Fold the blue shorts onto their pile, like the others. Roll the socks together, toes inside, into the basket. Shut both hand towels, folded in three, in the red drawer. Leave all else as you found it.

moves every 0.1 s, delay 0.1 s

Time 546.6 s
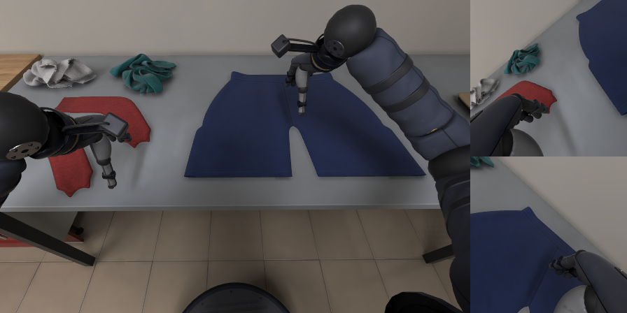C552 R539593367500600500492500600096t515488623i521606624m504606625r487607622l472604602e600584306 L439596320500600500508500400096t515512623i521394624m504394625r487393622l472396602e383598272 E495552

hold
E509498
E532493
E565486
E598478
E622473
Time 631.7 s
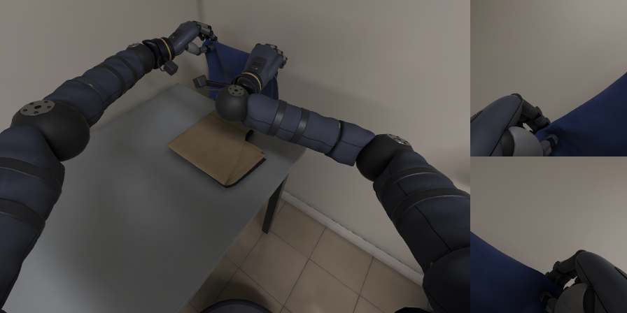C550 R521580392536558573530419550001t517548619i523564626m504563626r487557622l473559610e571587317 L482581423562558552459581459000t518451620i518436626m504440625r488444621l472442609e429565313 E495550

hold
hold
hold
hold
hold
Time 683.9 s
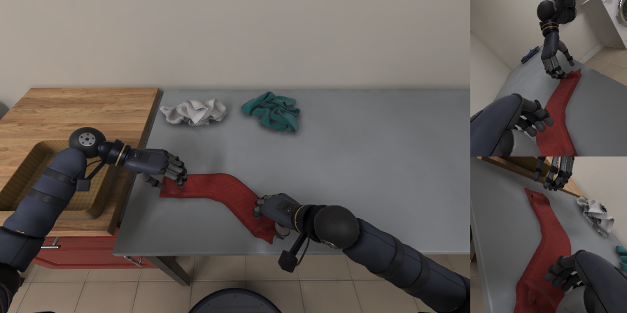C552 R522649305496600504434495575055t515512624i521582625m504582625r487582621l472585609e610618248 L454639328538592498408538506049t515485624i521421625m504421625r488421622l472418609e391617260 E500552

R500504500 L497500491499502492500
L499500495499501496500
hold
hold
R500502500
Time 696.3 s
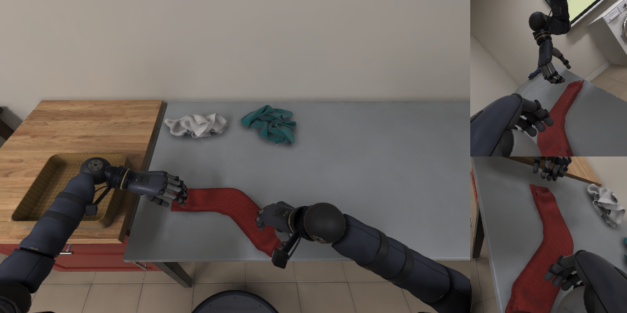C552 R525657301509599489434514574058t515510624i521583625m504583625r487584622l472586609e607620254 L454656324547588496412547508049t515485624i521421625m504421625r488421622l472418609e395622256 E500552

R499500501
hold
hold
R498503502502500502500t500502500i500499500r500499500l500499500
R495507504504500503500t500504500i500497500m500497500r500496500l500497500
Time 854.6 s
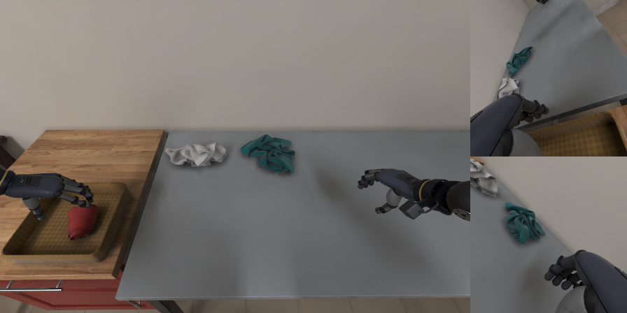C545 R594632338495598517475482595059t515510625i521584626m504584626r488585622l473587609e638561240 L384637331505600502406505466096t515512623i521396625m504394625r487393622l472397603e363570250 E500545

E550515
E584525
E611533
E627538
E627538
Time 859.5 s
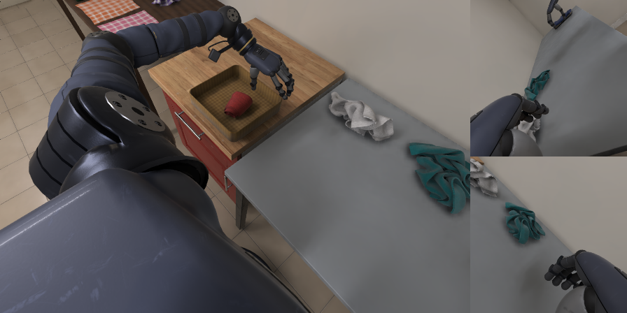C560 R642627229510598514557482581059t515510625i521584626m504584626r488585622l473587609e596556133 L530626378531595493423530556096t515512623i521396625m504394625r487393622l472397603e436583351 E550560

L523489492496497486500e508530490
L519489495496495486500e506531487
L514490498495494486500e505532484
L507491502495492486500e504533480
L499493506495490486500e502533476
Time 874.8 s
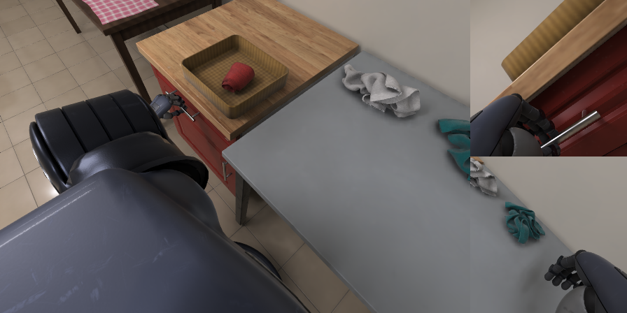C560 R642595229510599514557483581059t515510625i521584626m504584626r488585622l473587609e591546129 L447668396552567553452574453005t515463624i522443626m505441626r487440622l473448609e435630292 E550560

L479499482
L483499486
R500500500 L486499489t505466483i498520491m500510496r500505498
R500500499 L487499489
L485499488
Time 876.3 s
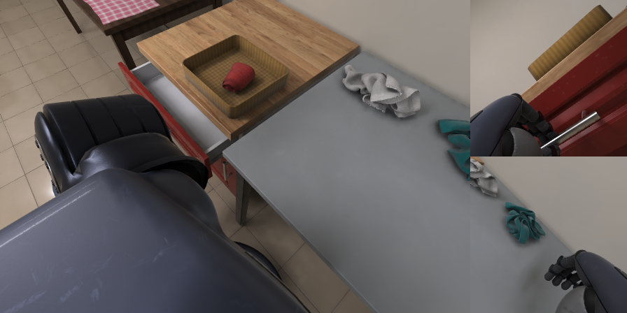C560 R642595229510598514557483580059t515510625i521584626m504584626r488585622l473587609e591546129 L423668375552567553452574453005t514464624i518444626m503442626r487441622l473448609e424625282 E550560

L483499488
L484499488
L484499488
L483499488
L483499488
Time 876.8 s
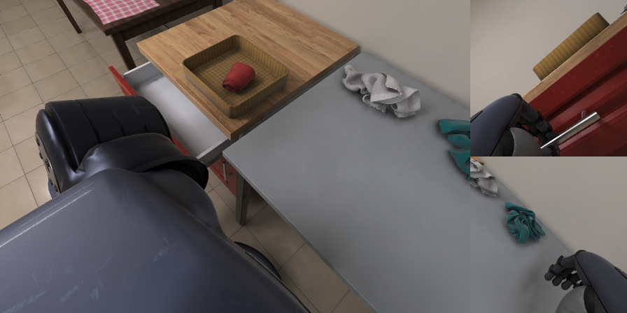C560 R642595229510598514557483580059t515510625i521584626m504584626r488585622l473587609e591546129 L415668369552567552452574453005t514464624i518444626m503442626r487441622l473448609e421623280 E550560

L485499489
L486499491
L489499493
L491499495t504466483i502522490r501504499
L494499497
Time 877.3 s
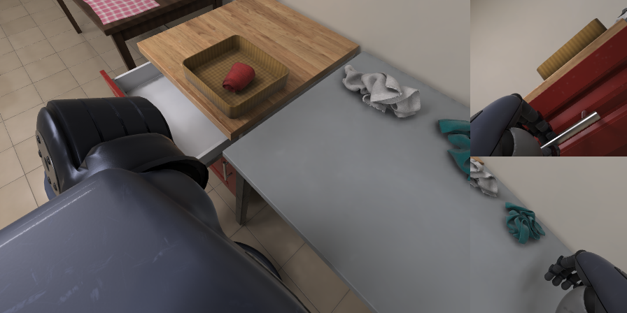C560 R642595229510598514557482580059t515510625i521584626m504584626r488585622l473587609e591546130 L409668364552567552452574453005t514464624i518444626m503443625r487441622l473448609e419622280 E550560

hold
Li500520491
hold
L498499500
L496499498499500500500
L493499496i501521490
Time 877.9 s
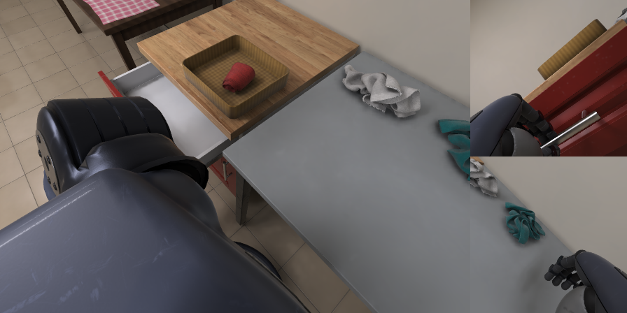C560 R642595229510598514557483580059t515510625i521584626m504584626r488585622l473587609e591546129 L408668363552567552452574453005t514464624i519444626m503442626r487441622l473448609e418621279 E550560

L489498493498500501500
L487498490497500502500
L486498489497499503500
L486498489497499502500
L486498488497500502500
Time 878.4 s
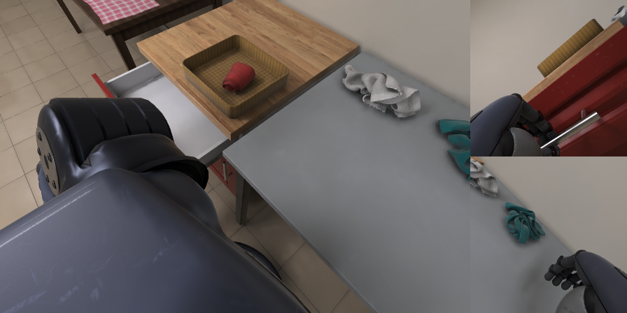C560 R642595229510598514557483580059t515510625i521584626m504584626r488585622l473587609e591546129 L402668358550571550450570450005t514464624i519444626m503443625r487441622l473448609e415619277 E550560

L486498488498500502500
L486498488498500502500
L487498489497500502500
L487498488497500502500
L487498488497500503500
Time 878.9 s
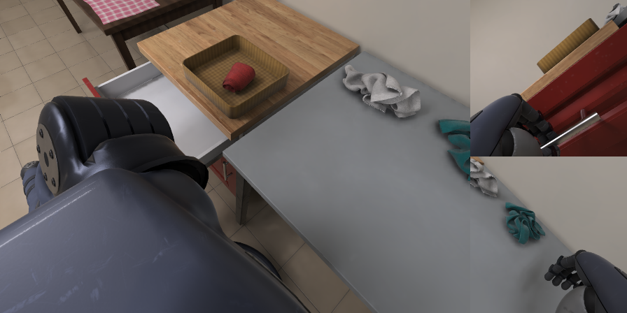C560 R642595229510598514557483581059t515510625i521584626m504584626r488585622l473587609e591546129 L395668352547575547447566447005t514464624i519445626m503443625r487441622l473448609e412616275 E550560

L487498488497500503500
L487498488497500502500
L490499490497500501500
L493499492498500501500t503465482m501508497r500503499
hold
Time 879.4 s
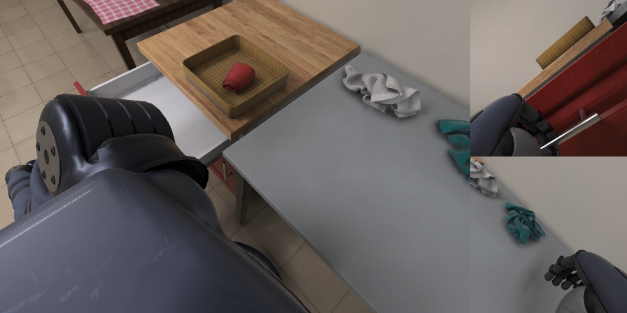C560 R642595229510598514557482580059t515510625i521584626m504584626r488585622l473587609e591546129 L390668347544579544444562445005t513464624i519445625m503443625r487441622l473448609e410613274 E550560

hold
hold
L496498496499500501500
L492498492498500501500
L490498490498500501500
L490498491498500502500
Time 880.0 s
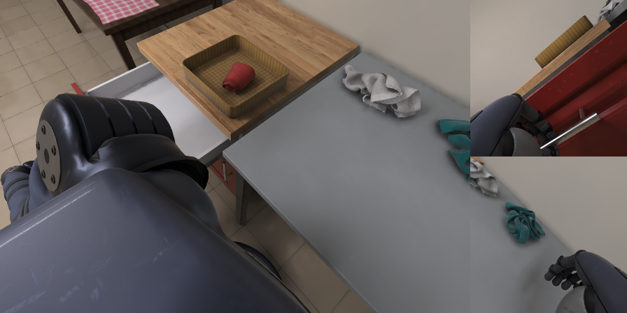C560 R642595229510598514557483581059t515510625i521584626m504584626r488585622l473587609e591546129 L387668345543580543443560444005t513464624i519445625m504443626r487441622l473448609e408612273 E550560

L491498491498500502500
L491498491498500502500
L491498491498500501500
L492498491498500501500
L494498494498500501500
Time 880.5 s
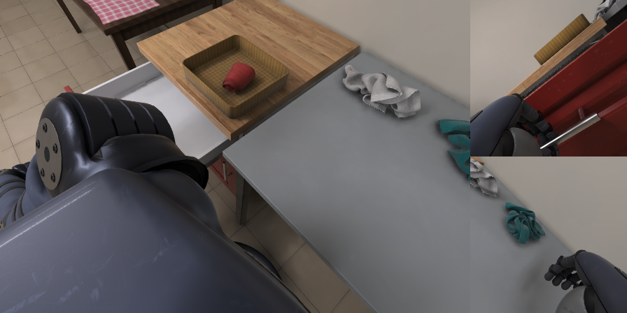C560 R642595229510598514557483581059t515510625i521584626m504584626r488585622l473587609e591546129 L383668341540582541442557442005t513464624i518445625m504443626r487441622l473448609e406610273 E550560

hold
hold
Lt505465482i501520491r500503499
L500498498
L497498496499500501500
L493498492498500502500i499518492
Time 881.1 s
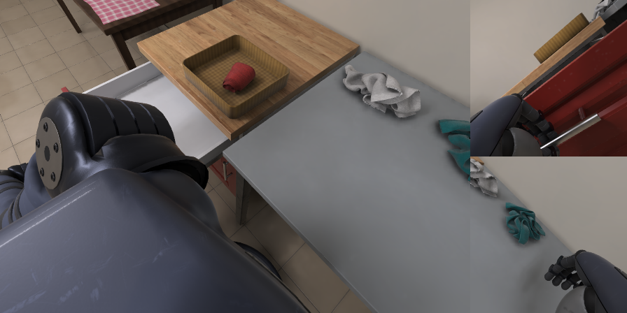C560 R642595229510598514557483581059t515510625i521584626m504584626r488585622l473587609e591546129 L382668340539583539441556441005t513464624i521445626m504443626r487441622l473448609e406609273 E550560

L491498490
L490498490498500501500i500520491
L490498491498500502500t506465482i503523490
L491498491498500502500i501521491r500503499
L491497491498500502500i498516493
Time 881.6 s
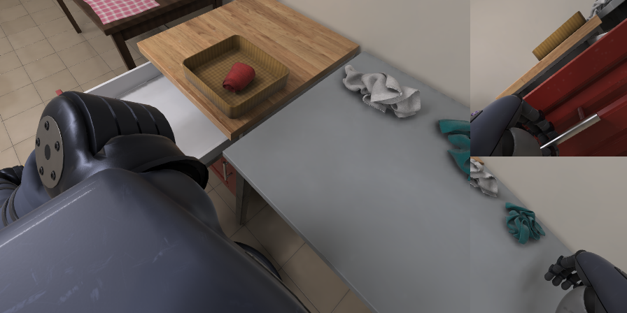C560 R642595229510598514557483581059t515510625i521584626m504584626r488585622l473587609e591546129 L377668336537585537440552440005t513464624i521445626m504443626r486441622l473448609e404607273 E550560

L492497492498500501500
L495498494i499517492
Lt506465481i500519491
L499497498
hold
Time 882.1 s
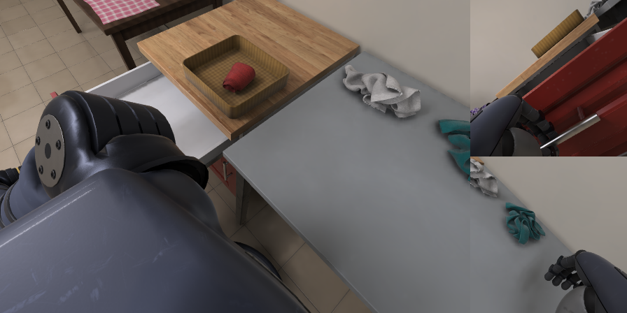C560 R642595229510598514557483581059t515510625i521584626m504584626r488585622l473587609e591546129 L374668333536586536439550439005t512464624i518445626m504443626r486441622l473448609e403605274 E550560

Lt505473489i502517493m500506497r501502500
Lt502490497i502507498m500502499r500501500
Lt500501500i501499500m500499500r500499500l500499500
Lt500502500i500498500m500498500r500498500l500497500
Lt500502500i499497500m500497500r500496500l500496500
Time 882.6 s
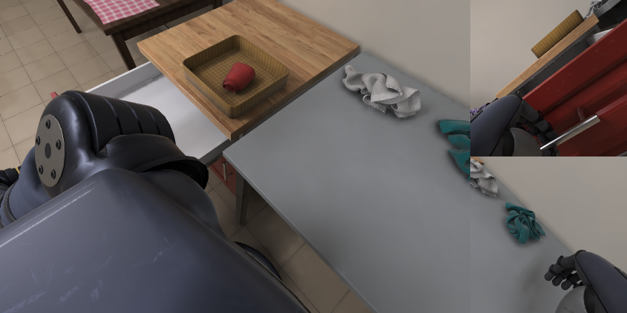C560 R642595229510598514557482580059t515510625i521584626m504584626r488585622l473587609e591546129 L374668333536586535439550439010t512466624i518443626m503441626r486439622l473447609e402605274 E550560

Lt501503500i499497500m500496500r500496500l500495500
Lt502511500i500486500m500489500r500491499l500483500
Lt502511500i502487499m500489499r501491499l500483500
Lt502508500
Li502497500r501497500l500494500
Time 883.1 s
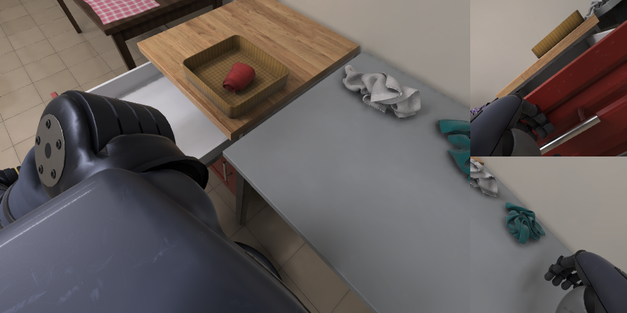C560 R642595229510598514557482580059t515510625i521584626m504584626r488585622l473587609e591546130 L374667333536587535439550439033t514477624i519429625m503429625r487428621l473428609e402605274 E550560

hold
Li501500500
L499499499t500501500i501499499m501499500r500499500l500498500
L496493496i501499500
L492486492500500501500t500502500i500498500m500498500r500498500l500498500
L491477490e493489484
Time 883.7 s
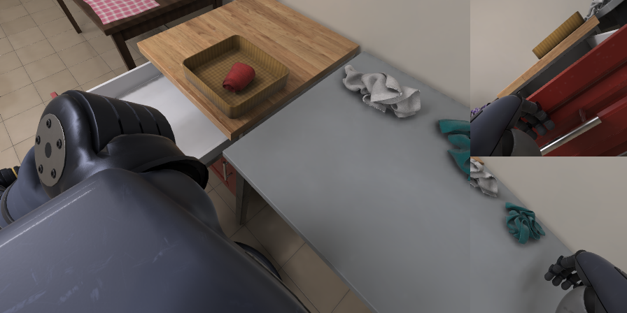C560 R642595229510598514557482580059t515510625i521584626m504584626r488585622l473587609e591546129 L372664331535587535439550439037t515479624i521427625m504427625r487426621l472424610e401604272 E550560

L492470492499501500500i500499500e493486481
L498461495499502500500e496487476
L504454498500503501500e498487472
L509451498499504501500
L512451498499503500500e501491478
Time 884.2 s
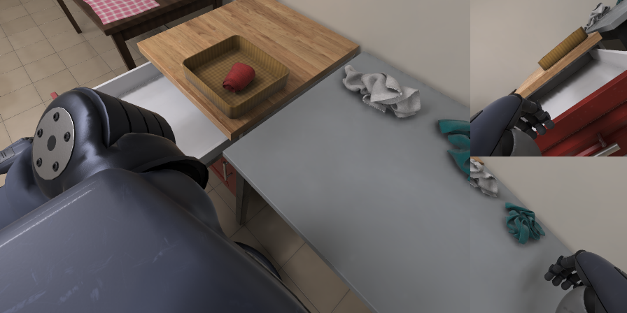C560 R642595229510598514557482580059t515510625i521584626m504584626r488585622l473587609e591546130 L372642329535588532435548441039t514480624i521426625m504426625r487425621l472424610e399596258 E550560

L513457498499503500500e504497483
L514465499500504500500e505502490
L517473502501504499500e506507495
L520479504501504498500e506507497
L525483508501504498500
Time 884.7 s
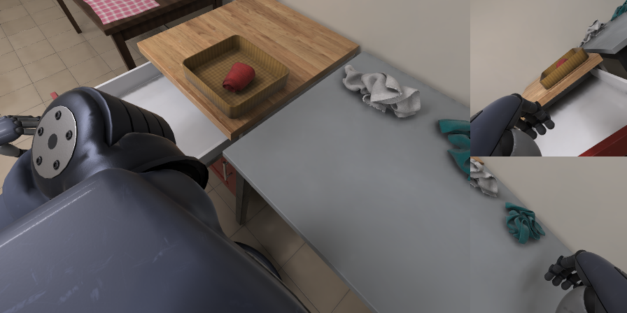C560 R642595229510598514557482580059t515510625i521584626m504584626r488585622l473587609e591546130 L381624329538588530431548445039t514480624i521426625m504426625r487425621l472424610e402597253 E550560

L530485513501504498500
L536486516501504498500
L540487519502504497500
L543488521502504497500e511520509
L545489523502504498500e512522513
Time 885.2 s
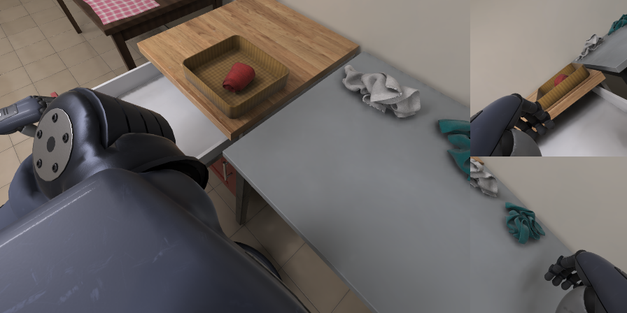C560 R642595229510598514557482580059t515510625i521584626m504584626r488585622l473587609e591546130 L399617337542586529429551451039t514480624i521426625m504426625r487425621l472424610e405601252 E550560

L546490523501504498500
L547491523501504497500
L547492521502504497500
L547493519502504498500
L545494517502504498500
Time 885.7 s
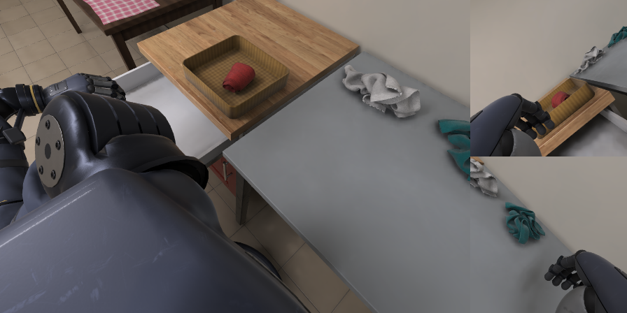C560 R642595229510598514557482580059t515510625i521584626m504584626r488585622l473587609e591546130 L428611350548583527428555459039t514480624i521426625m504426625r487425621l472424610e410611260 E550560

L543494514502504497500
L541495511501504497500
L541496508501504497500
L542496506502504497500
L543496505502504497500e505506508
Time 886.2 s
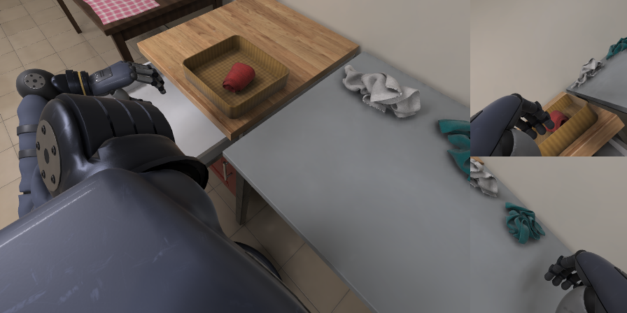C560 R642595229510598514557482580059t515510625i521584626m504584626r488585622l473587609e591546130 L452609355554580525428560466039t514480624i521426625m504426625r487425621l472424610e414616267 E550560

L544497504501504497500e500502507
L544497502501504497500e503504508
L544497501501504496500e508508510
L545497501501504496500
L546498499501504497500
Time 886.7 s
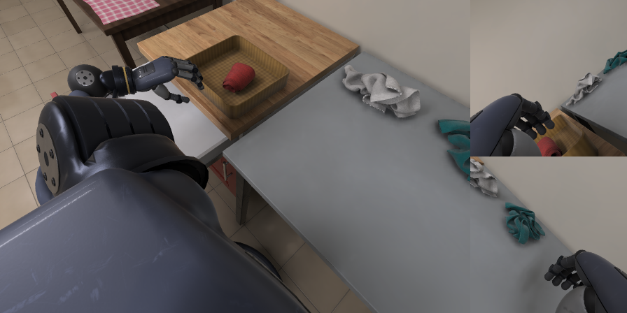C560 R642595229510598514557482580059t515510625i521584626m504584626r488585622l473587609e591546130 L475607356560577522429564472039t514480624i521426625m504426625r487425621l472424610e416618271 E550560

L545498498502504497500
L545497497502504497500
L545497497501504497500
L544498496501504497500
L543499496501503497500
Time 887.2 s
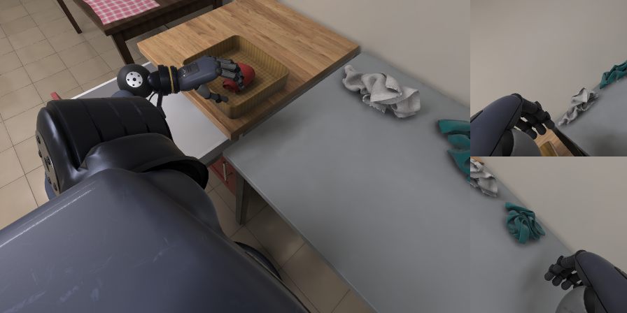C560 R642595229510598514557482580059t515510625i521584626m504584626r488585622l473587609e591546130 L503606355566572519430569480039t514480624i521426625m504426625r487425621l472424610e423625281 E550560

L543498495501502497500
L543498494501502497500
L543498494501501497500
L543498493501501497500
L543498492501501497500e529512509
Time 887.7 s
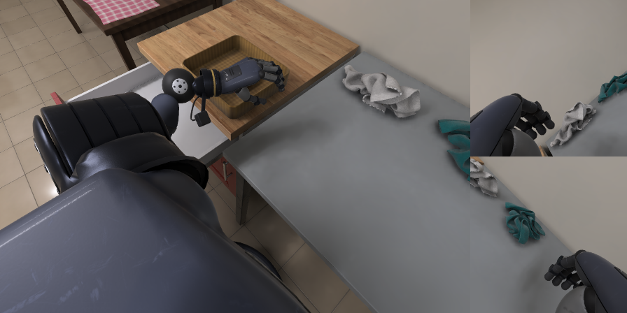C560 R642595229510598514557482580059t515510625i521584626m504584626r488585622l473587609e591546130 L527604351571568517434573483039t514480624i521426625m504426625r487425621l472424610e434630289 E550560

L543498491500501497500e533512507
L543498490500501497500e534511505
L543498489501501498500e535509503
L543498489501501498500e528506506
L543499488501501497500e521503510
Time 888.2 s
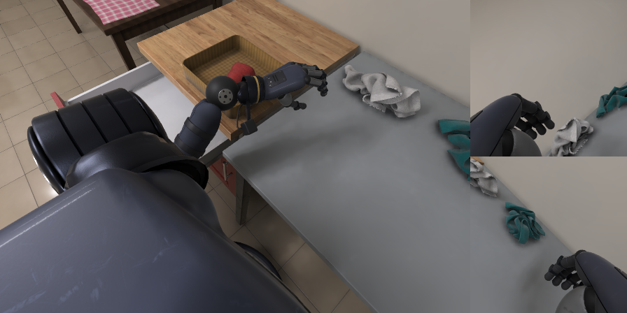C560 R642595229510598514557482580059t515510625i521584626m504584626r488585622l473587609e591546130 L552603346574565517437576485039t514480624i521426625m504426625r487425621l472424610e452635293 E550560

L539499488e516501512
L534499489500501498500e516501509
L527499491500501498500e514500506
L520500493500500498500e512501503
L511500496e507501500
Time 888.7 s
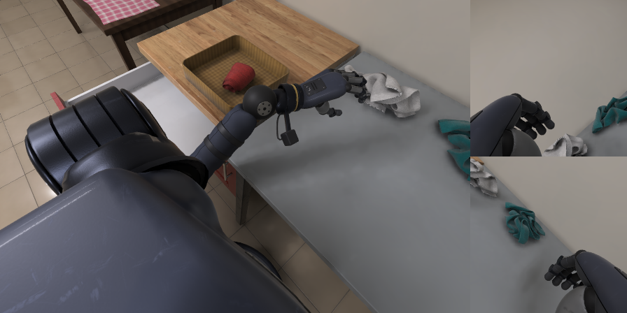C560 R642595229510598514557482580059t515510625i521584626m504584626r488585622l473587609e591546130 L568603340577562516439578487039t514480624i521426625m504426625r487425621l472424610e459635297 E550560

Le503500499
hold
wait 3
L499500501
hold
hold
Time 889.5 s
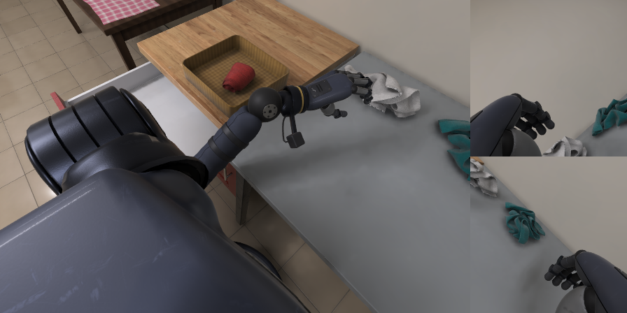C560 R642595229510598514557482580059t515510625i521584626m504584626r488585622l473587609e591546130 L570603340577562516440579487039t514480624i521426625m504426625r487425621l472424610e461635297 E550560

hold
B504500506
B516500520
R501501502 L500501502 B529501537
B536502546
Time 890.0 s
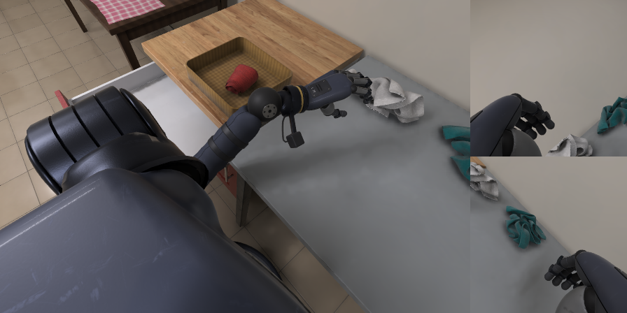C560 R642594230510598515557482580059t515510625i521584626m504584626r488585622l473587609e592546131 L570602340577561517440579487039t514480624i521426625m504426625r487425621l472424610e462636298 E550560

R503502505 B534501543
B523501527
hold
R496497494
L498497496
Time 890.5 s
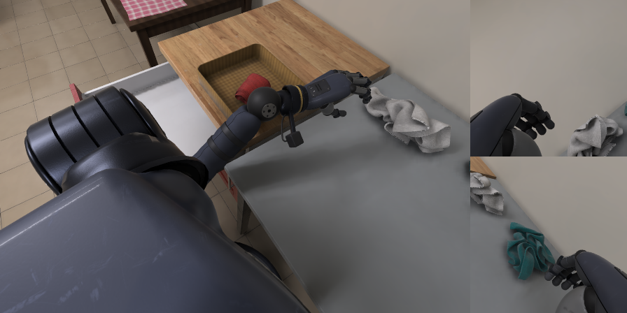C560 R642595230510598514557483581059t515510625i521584626m504584626r488585622l473587609e592546130 L570603340577562516440579487039t514480624i521426625m504426625r487425621l472424610e461635297 E550560

hold
hold
hold
hold
hold
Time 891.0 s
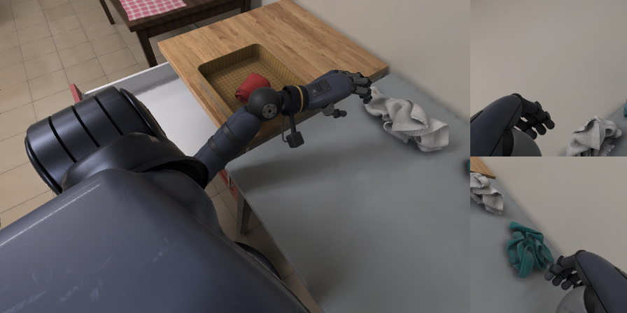C560 R642595229510598514557482580059t515510625i521584626m504584626r488585622l473587609e591546130 L570603340577562516440579487039t514480624i521426625m504426625r487425621l472424610e461635297 E550560

E487496
E459489
E425480
E395472
E379468
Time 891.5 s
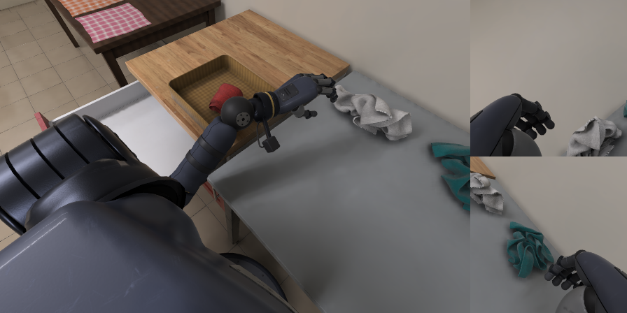C556 R638596266506598517534482593059t515510625i521584626m504584626r488585622l473587609e615547157 L539604354570562536445579471039t514480624i521426625m504426625r487425621l472424610e446637284 E535556

E380468
E397472
E430481
hold
hold
